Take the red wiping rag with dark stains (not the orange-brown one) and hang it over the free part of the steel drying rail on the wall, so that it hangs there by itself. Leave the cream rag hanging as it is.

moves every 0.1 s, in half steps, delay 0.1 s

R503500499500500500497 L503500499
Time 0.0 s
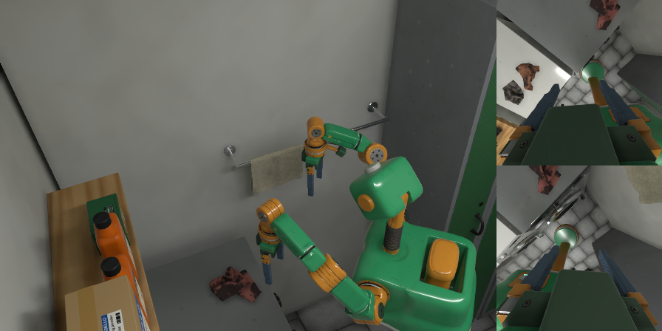C541 R535777539500600500540500592080e578743535 L497778456500600500540500592080e530743426

R492514494501498503500
R475534488499496504491e493512517
R459554479500492507500e485522529
R445570475500488510493e476530535
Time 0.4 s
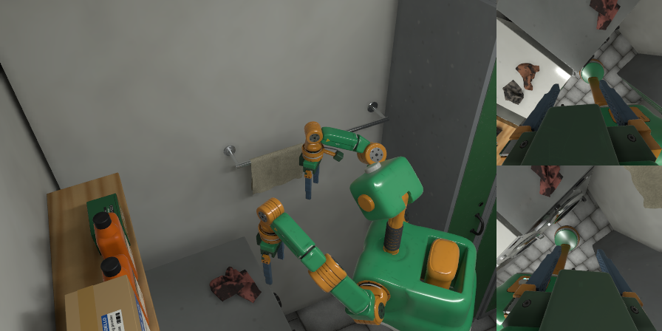C541 R530783537498600500537501593071e577745539 L497778456500600500540500592080e530743426

R439580468501486513500e474530528
R440582464501486513493
R442582461501484513500
R442582461500484514493
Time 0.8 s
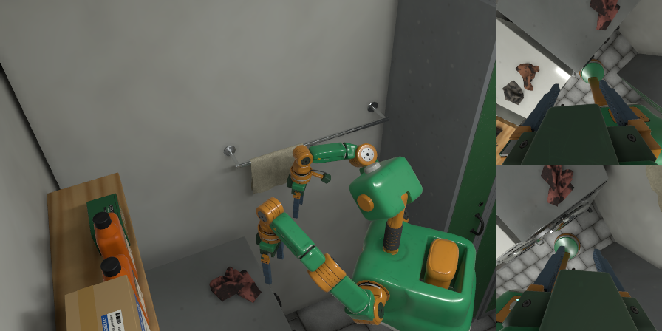C541 R516801530490600501527502596057e571751542 L496778456500600500540500592080e530743427

R442582461500484514500
R441584462500484514493
R440582464500484517500e458528491
R438584463500484517495e457530485
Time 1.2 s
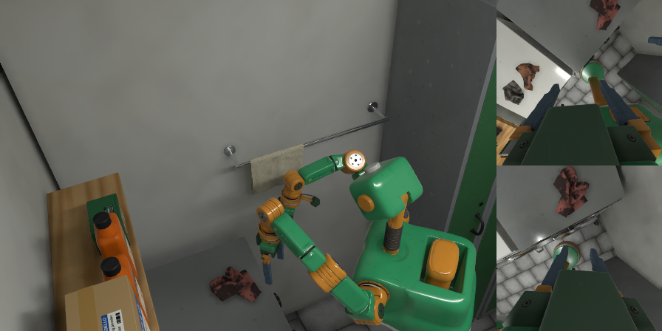C541 R503819522481598500515503599043e562757541 L496778456500600500540500592080e530743426

R441584462500486517500
R441582465500486517500
R443584466502486518500
R445586467501486520500e458560484
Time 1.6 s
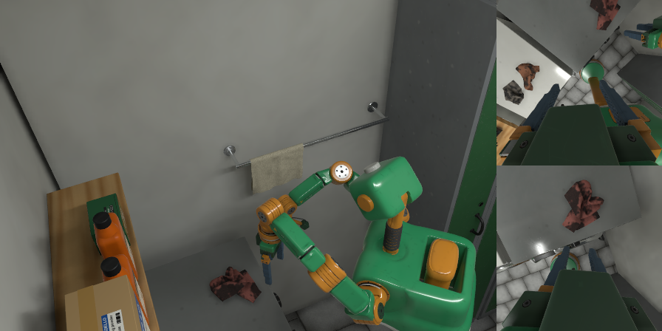C541 R490837515471596499505503600038e552766537 L496778456500600500540500592080e530743426

R451590469501486520500e462566484
R456592472501486520497e467572485
R464596478502486518497e473580486
R474598482502486518500e481588492
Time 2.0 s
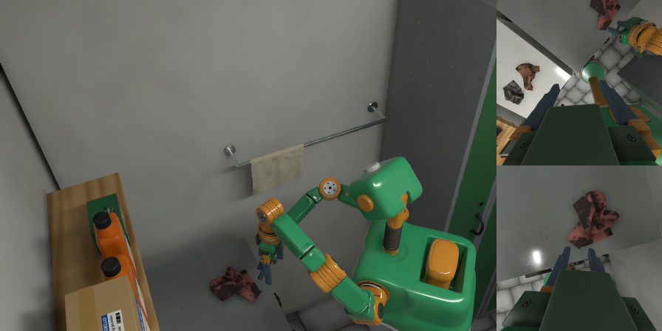C541 R480857509459591496495502600035e545781533 L496778456500600500540500592080e530743426

R483588486502488516500e493584493
R493568493501492513500e496566495
R498544499500496510500e499542497
R502518501501498506500e502522501
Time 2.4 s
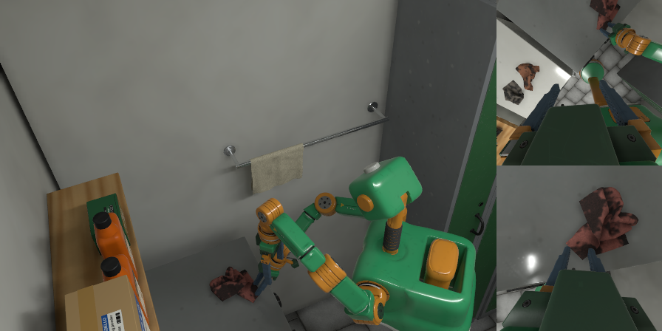C541 R477873507452587494488501599035e544794533 L496778456500600500540500592080e531743426

R502502501
hold
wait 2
R504500501
R507498500
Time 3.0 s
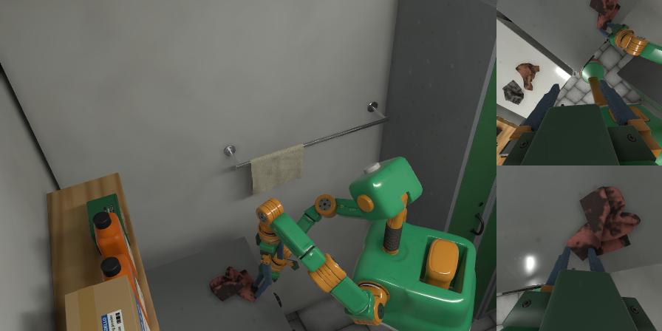C541 R476873507451587494488500599035e544795533 L496778456500600500540500592080e530743426

hold
R506500502
hold
hold
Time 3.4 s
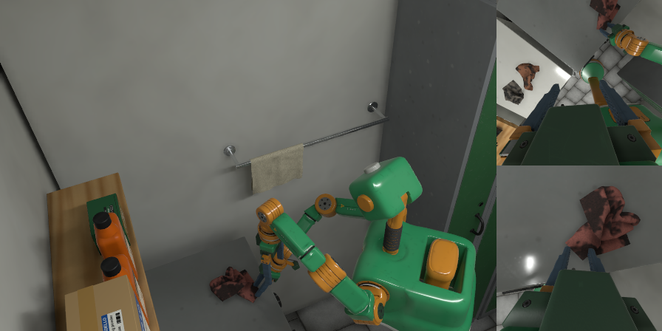C541 R477873508451587494488500599035e544795533 L496778456500600500540500592080e530743426

R503500499500500500495
R503504499
R500508500
R500510500
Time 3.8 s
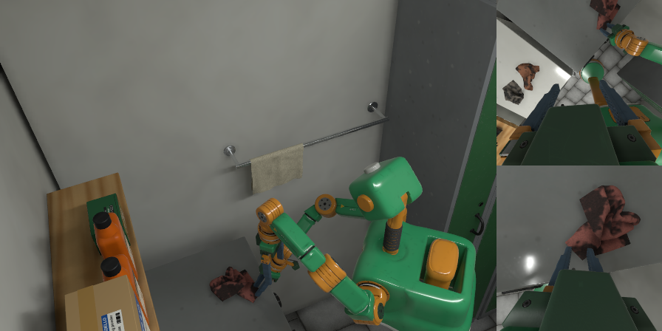C541 R477873507451587494488500599030e544795533 L496778456500600500540500592080e530743426

R500510500
R500510500
R500510500
R500508500
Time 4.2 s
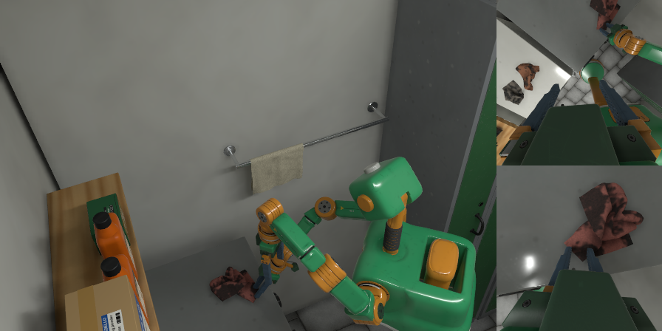C541 R476876508451587494488500599030e544798532 L496778456500600500540500592080e530743426

R502510501
R503510502
R504510501
R504510501
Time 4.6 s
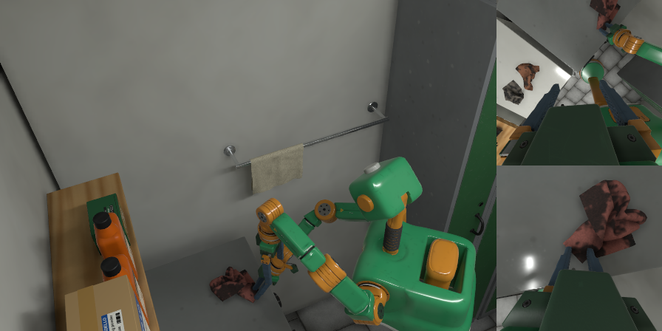C541 R476878508451587494488500599030e544800531 L496778456500600500540500592080e530743426

R504510501
R504498501
hold
hold
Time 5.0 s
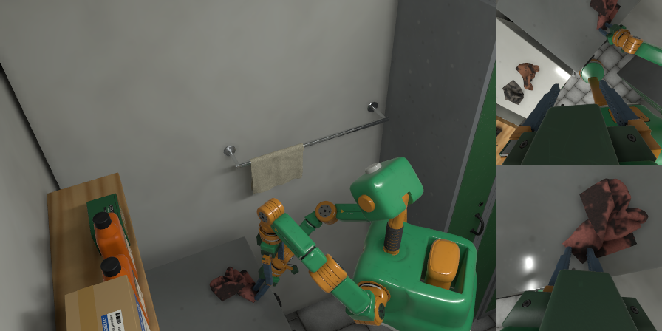C541 R476879508451587494488500599030e544800531 L497778456500600500540500592080e530743427

hold
hold
hold
R504500498500500500490
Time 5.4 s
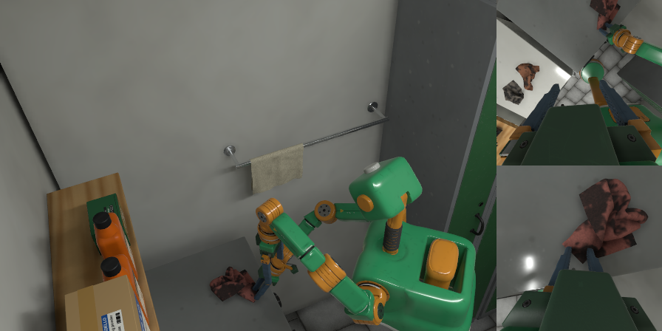C541 R476879508451587494488500599030e544800531 L496778456500600500540500592080e530743426

R503500499500500500490
R504500501500500500490
R504500501500500500490
R504500501500500500491
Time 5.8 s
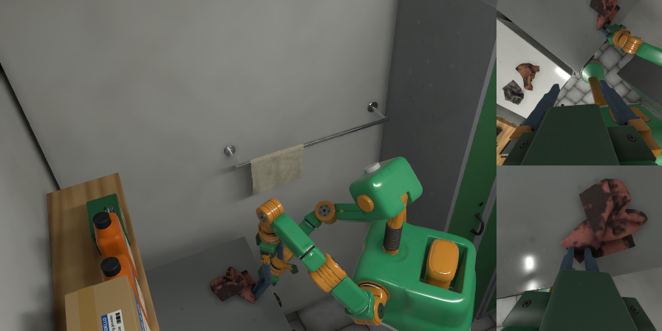C541 R476879508451587494488500599018e544800530 L496778456500600500540500592080e530743426

R503500499500500500495
hold
hold
hold
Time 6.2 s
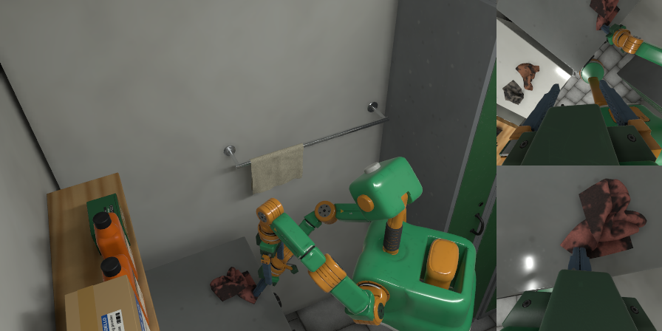C541 R476879508451587494488500599001e544800530 L496778456500600500540500592080e530743426

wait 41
R504494501
R504474501
R503448499
R503420499
R504404501
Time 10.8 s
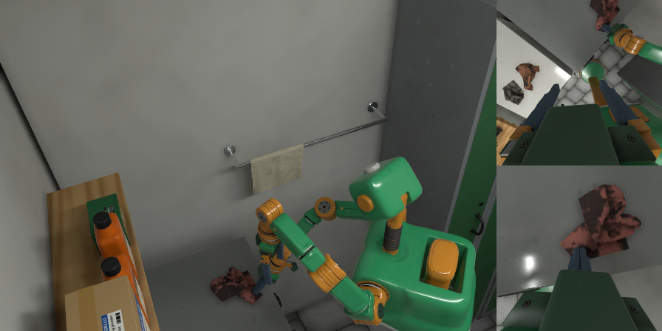C541 R476871508451587494488500599000e544793533 L496778456500600500540500592080e530743426

R503400502
R502414501
R500450500
R502484501
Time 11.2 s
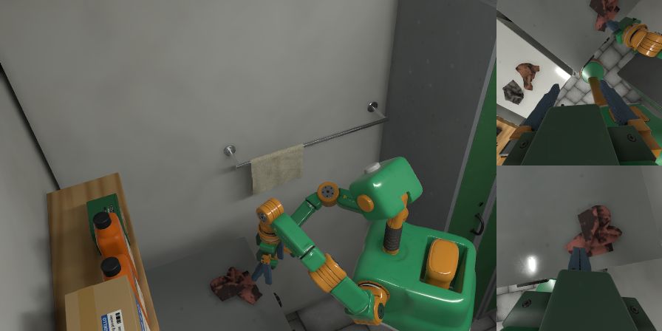C541 R476853508451587494488500599000e546783536 L497778456500600500540500592080e530743426

R503498499
hold
R503506499499504502540
R501524496500516500500
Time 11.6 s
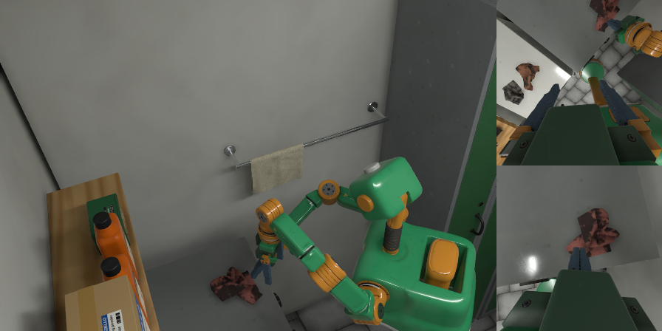C541 R476851508451587494488500599002e546783536 L496778456500600500540500592080e530743426

R498544492501528498540
R497554491499534497538
R497556491498536499500
R497552491500536500500
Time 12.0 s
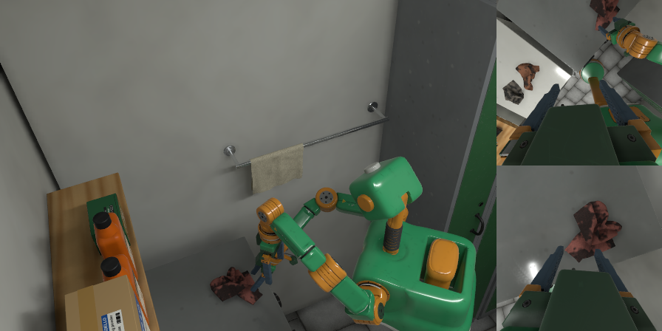C541 R475860506452588503506500600072e543787530 L497778456500600500540500592080e530743426

R497548491500534500500
R499540494500528500500
R502528497500518500500
R503514499500508500500
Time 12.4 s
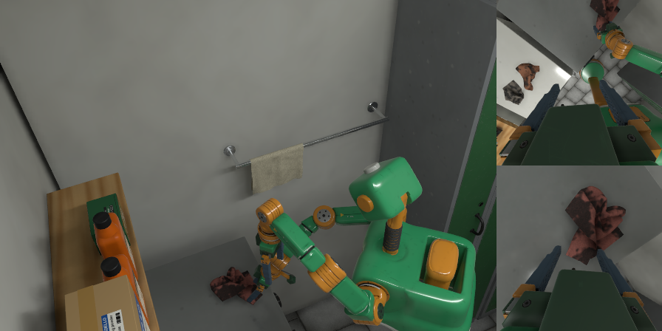C541 R473870504455588514530500595072e541796519 L496778456500600500540500592080e530743426

hold
hold
R504498501
hold
hold
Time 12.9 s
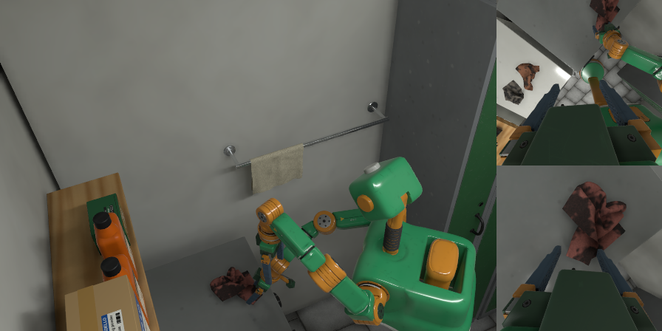C541 R473872504455588516534500594072e541798517 L496778456500600500540500592080e530743426

R502504501
R502508501
R502510501e503520495
R503510502e504520498
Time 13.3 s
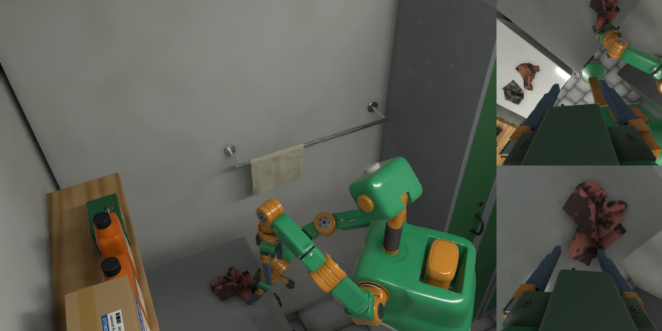C541 R473874504455588516533500594072e541800516 L496778456500600500540500592080e530743426

R502510504e503518495
R501510503
R502510501
R502510501
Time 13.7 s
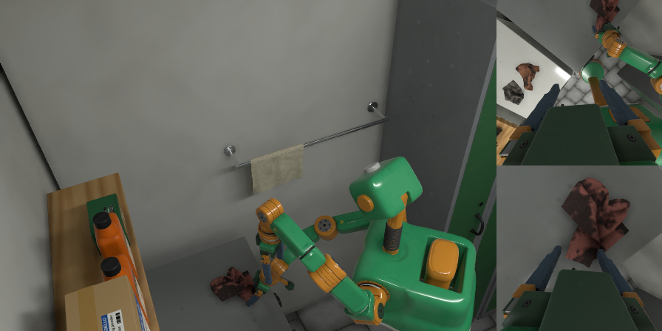C541 R472876504456588516533500594072e542803515 L496778456500600500540500592080e530743426

R503510502
R503510502
R503510502
R506510502
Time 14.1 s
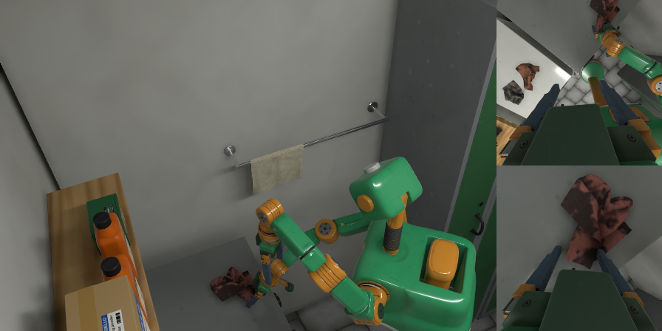C541 R472879505456588516533500594072e542806513 L496778456500600500540500592080e530743426

R506510502
R504498501
hold
hold
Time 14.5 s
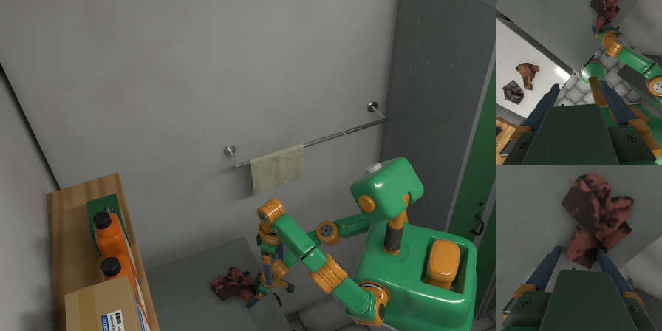C541 R472879504455588516533500594072e542806513 L497778455500600500540500592080e530743426

hold
hold
hold
R504500501500502500460
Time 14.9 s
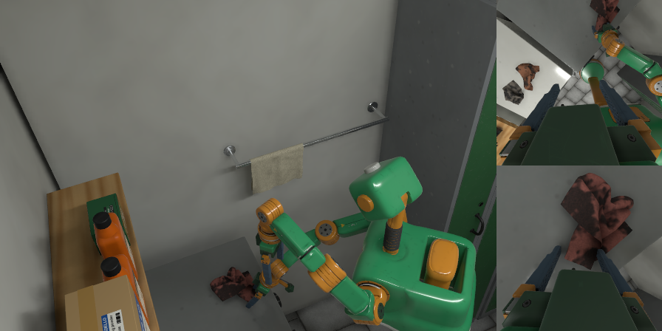C541 R472879505455588516533500594072e542806513 L496778456500600500540500592080e530743426

R503500502500502500460
R504498501500500500460
R504498501499500502490
R504500501499500502490
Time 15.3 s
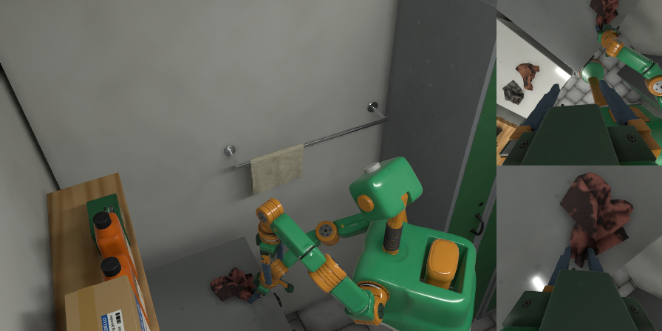C541 R472879505456588516534500594031e542806512 L496778456500600500540500592080e530743426

R504500501500500500490
R504500501500500500490
R504500501500500500490
R504498501500500500490
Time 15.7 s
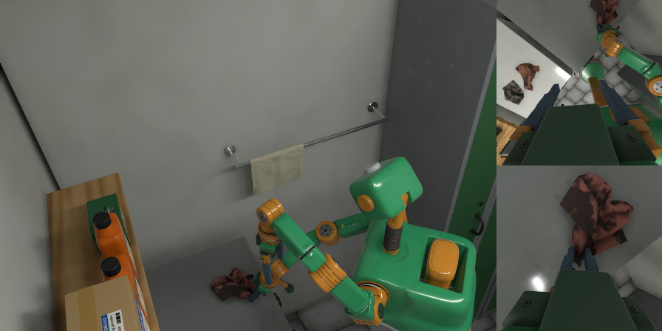C541 R472879505455588516534500594012e542806512 L496778456500600500540500592080e530743426

R504500501500500500494
R503500502500500500495
hold
R503492502
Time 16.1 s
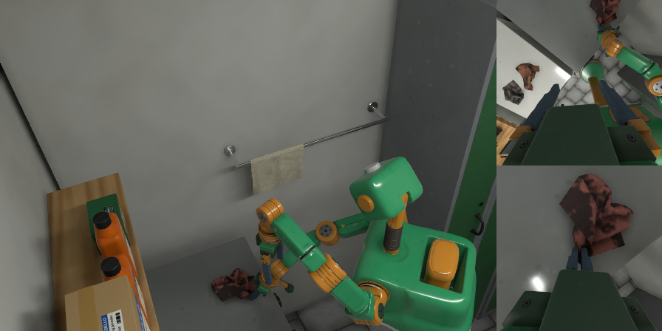C541 R472879505456588517534500594005e543806512 L496778456500600500540500592080e530743426

R504472501
R504444501
R505418503
R505402503
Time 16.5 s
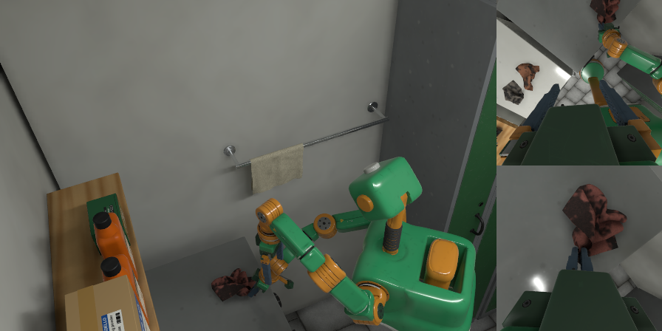C541 R472868505455588517534500594005e541797518 L496778456500600500540500592080e530743426

R503402502
R503416502
R502452501
R502484501
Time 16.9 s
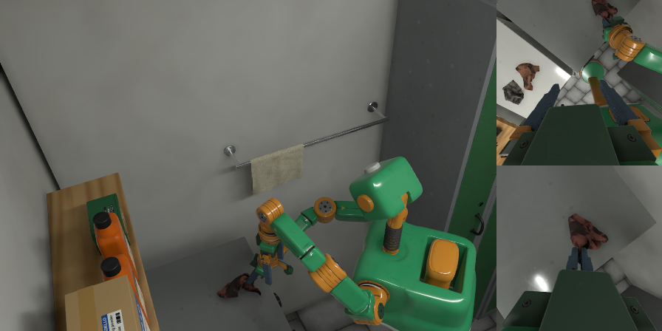C541 R472851505456588516534500594005e541787522 L497778456500600500540500592080e530743426

hold
hold
R504500501
hold
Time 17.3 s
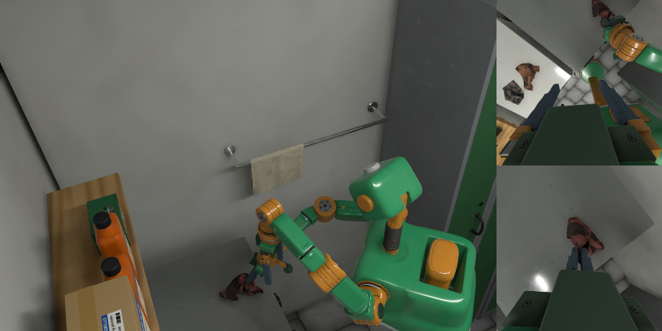C541 R472851505456588516534500594005e541787521 L496778456500600500540500592080e530743426

hold
hold
hold
hold
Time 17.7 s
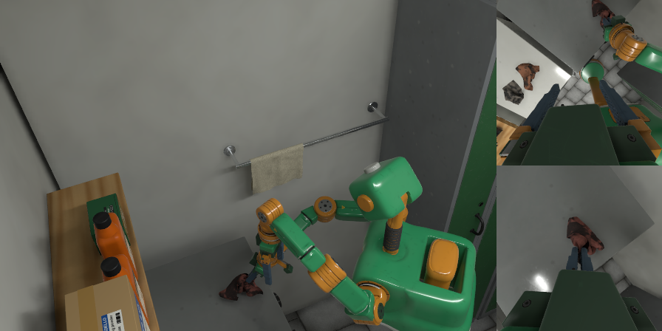C541 R472851505456588517534500594005e541787521 L496778456500600500540500592080e530743426

hold
hold
hold
hold
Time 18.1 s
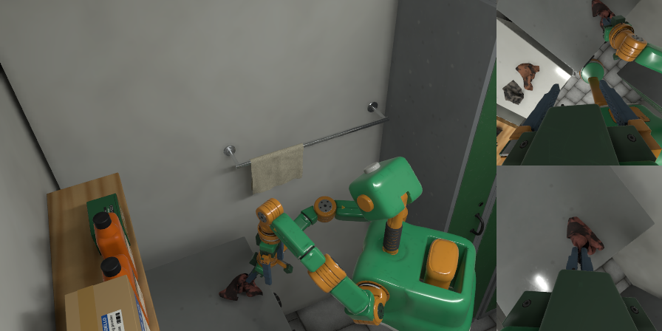C541 R472851505456588517534500594005e541787521 L496778456500600500540500592080e530743426

hold
hold
hold
R505474511498496506500
R505444518497494512500
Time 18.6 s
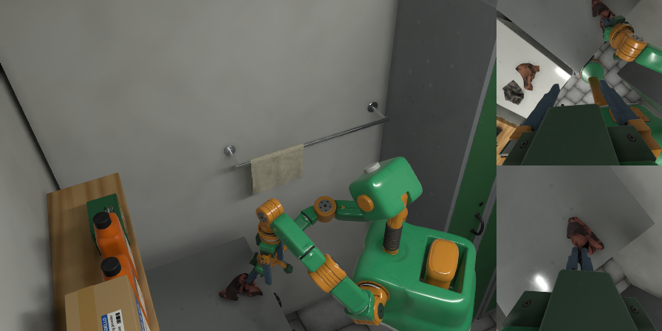C541 R472851505455588516534500594005e541785523 L496778456500600500540500592080e530743426

R508416517496492517500
R511400512497490519500
R511388505498490521500
R513388499501492520500
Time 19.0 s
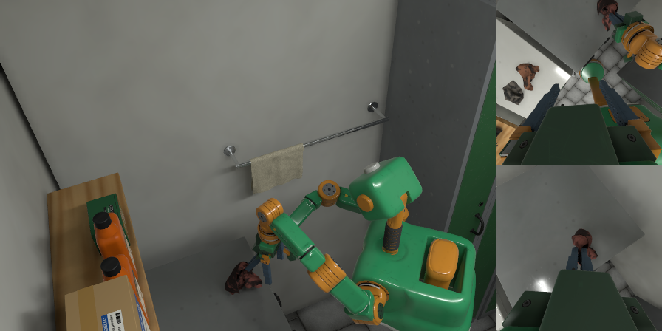C541 R473832508443582511527506596005e547773534 L496778456500600500540500592080e530743426

R516388498503494521500
R518390505503496521500
R524390514505498521500
R529392522505498521500
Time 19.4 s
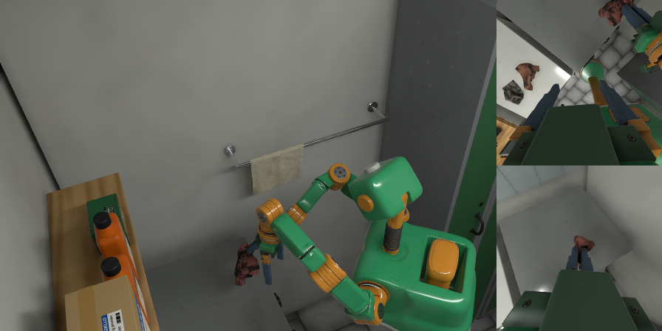C541 R476812508432573509522508597005e553765538 L496778456500600500540500592080e530743426

R534396528507500519500
R540398534508502520500
R545402540508504520500
R550408544508506517500e562474523
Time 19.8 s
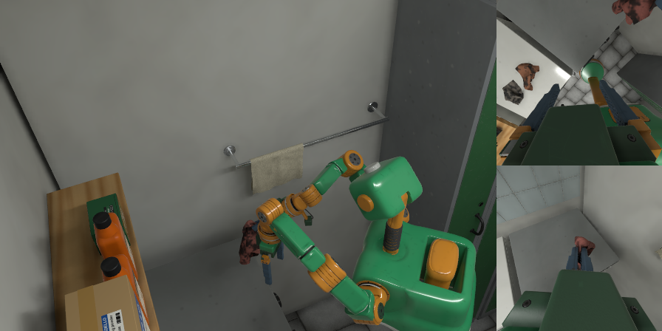C541 R483789513422562512520507598005e564757544 L496778456500600500540500592080e530743426

R554412549508506517500e565478525
R559416552509506518500
R562422554509508518500
R566428557509510518500
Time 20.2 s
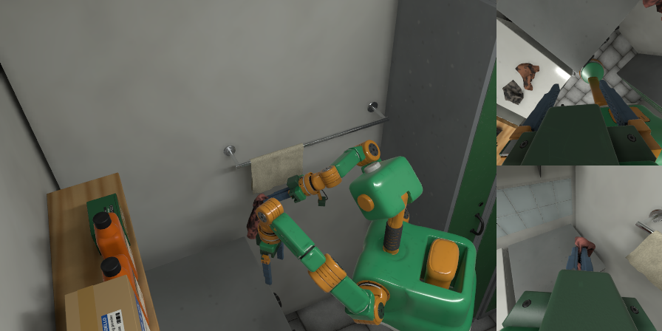C541 R496769525414548519523504597005e581753551 L497778456500600500540500592080e530743426

R566430559509512518500
R568430560509512518500
R569430562509512518500
R572432561511514519500e543526519
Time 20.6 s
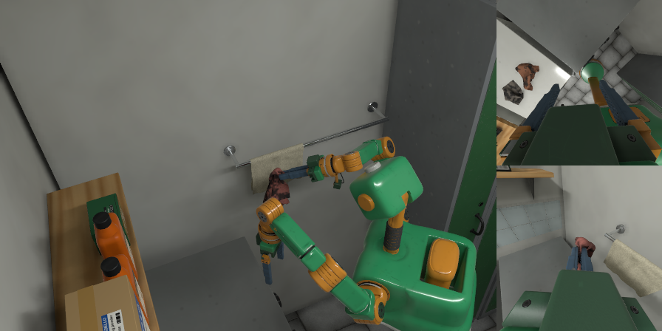C541 R510754537410535527530501596005e594756556 L497778456500600500540500592080e530743426

R572432561510518521500e529526517
R573432559510518521500e527524514
R573430559511520522500e525520510
R574430558511520522500e523516506
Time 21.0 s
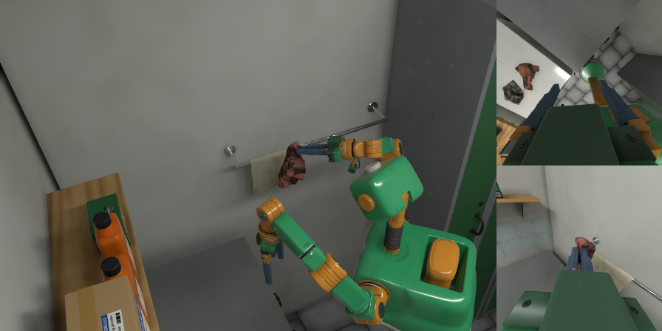C541 R525740550410519538539500592005e601762559 L497778456500600500540500592080e530743427

R575430560510522521500e518512505
R574430562510524521500e514510505
R572432568510524521500
R568436570509524518500
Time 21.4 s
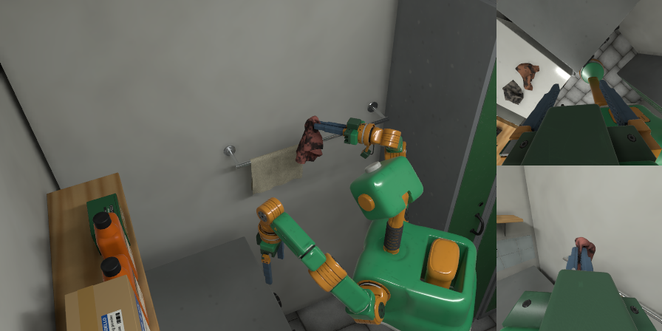C541 R541725563415502552552501585005e605764560 L497778456500600500540500592080e530743426

R565442575508526517500
R557452577506526516500
R546460582504524515500
R535468587503524514500
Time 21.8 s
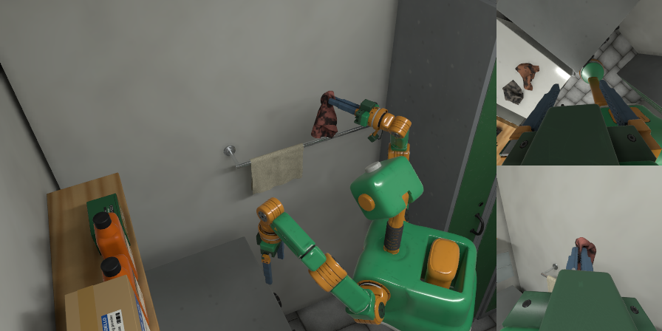C541 R552715577423491564564504577005e607765561 L497778456500600500540500592080e530743426

R524476589502524511500
R517482593502524508500
R511488594502522508500
R508492595500522510500
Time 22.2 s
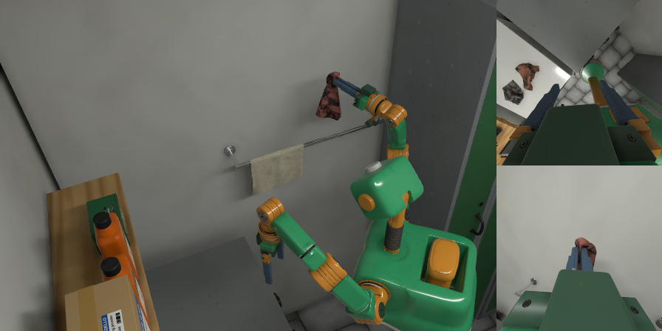C541 R557710599436485576575509565005e606768562 L497778456500600500540500592080e530743426

R507496594500522510500
R504498590500522507500
R501498573501518506500
R502498550502512504500
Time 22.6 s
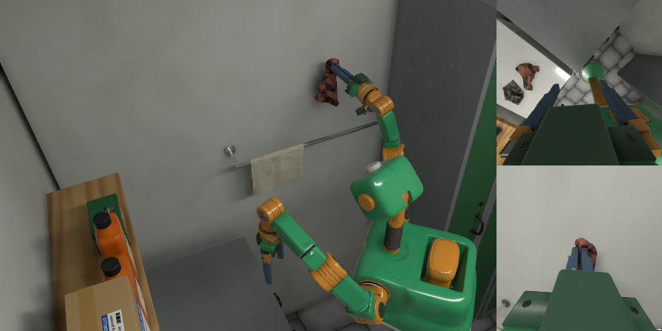C541 R558709620449482584583514553005e602768563 L497778456500600500540500592080e530743426

R503498524501508503500
R503500507
hold
R501500496
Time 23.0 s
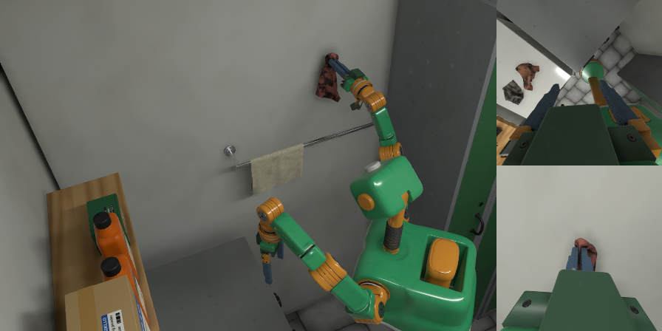C541 R558709625453481586585515550005e601767563 L497778456500600500540500592080e530743426

hold
hold
hold
hold
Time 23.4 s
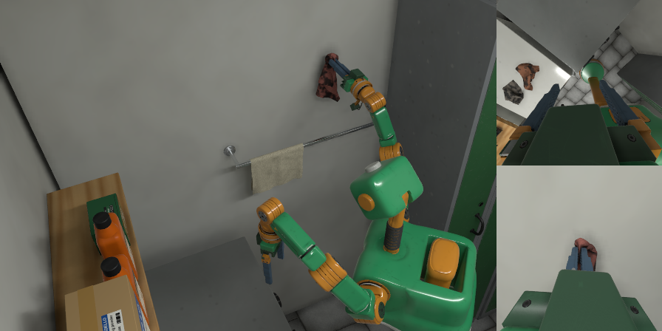C541 R558709625453481586586515550005e601768563 L497778456500600500540500592080e530743426

hold
hold
hold
hold
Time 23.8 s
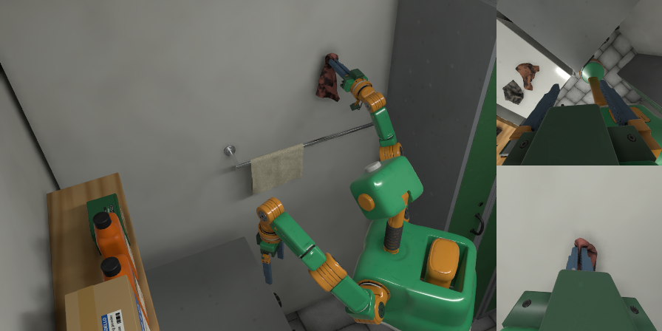C541 R558709625453481586586515550005e601768563 L497778456500600500540500592080e530743426

hold
hold
R501522496496500495500
R501552496491500489500
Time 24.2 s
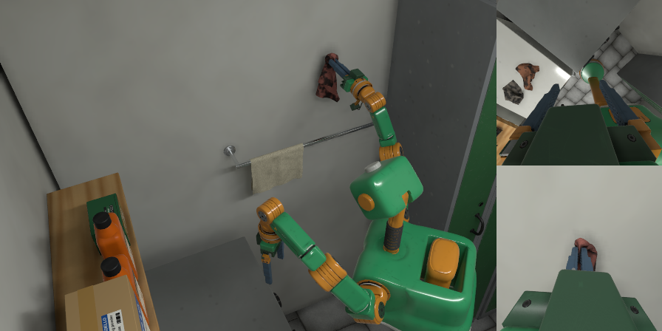C541 R558709625453481586586515550005e602768563 L497778456500600500540500592080e530743426

R502578497487498484500
R502592497482496480500
R501600498480496479500
R499602497479496478500
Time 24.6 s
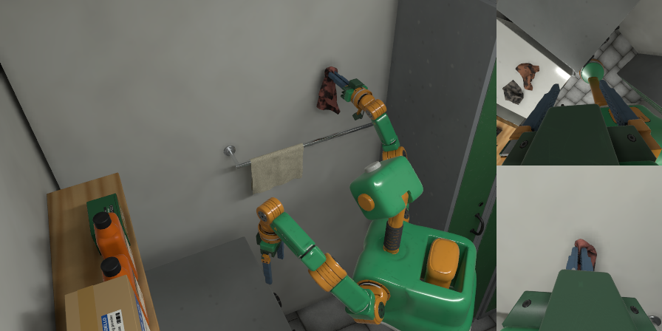C541 R558727625450496587586509550005e607777565 L497778456500600500540500592080e530743426

R499602494477496480500
R499602494476496482500
R501602496475494483500
R504598491475494483500
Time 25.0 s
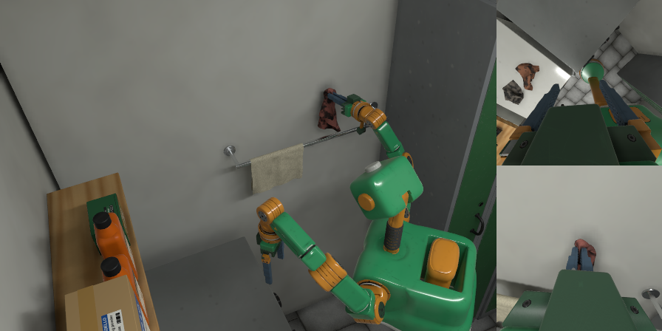C541 R557746625449514585586505551005e611782565 L497778456500600500540500592080e530743426

R511590473475492483500
R517572454477492487500
R525544430482492490500
R531520415486492493500
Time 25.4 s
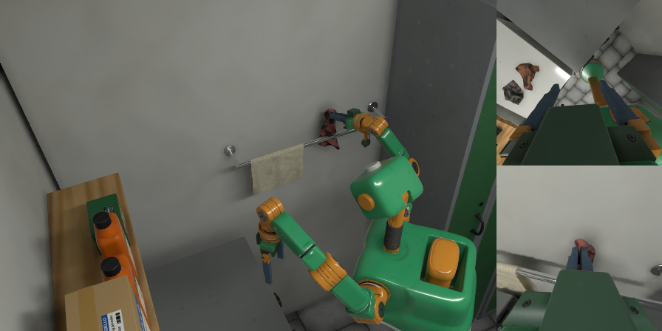C541 R560767618447534578584505555005e618789563 L497778456500600500540500592080e530743426

R533520409484492492500
R532534418481494489500e500508500 Le499502502
R525558438477496484500
R515572460472498481500
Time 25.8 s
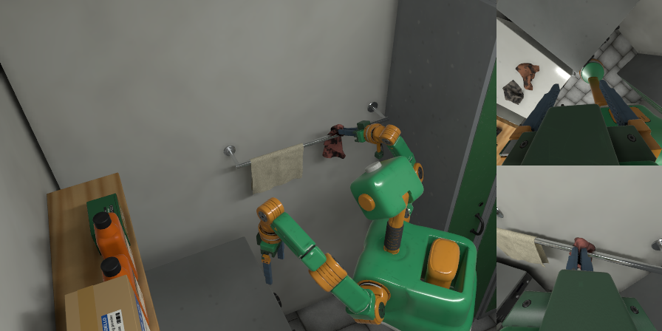C541 R567773601446546571581506558005e620792562 L497778456500600500540500592080e530743427

R507564478474500482500
R504546491482500488500
R502524494490500493500
hold
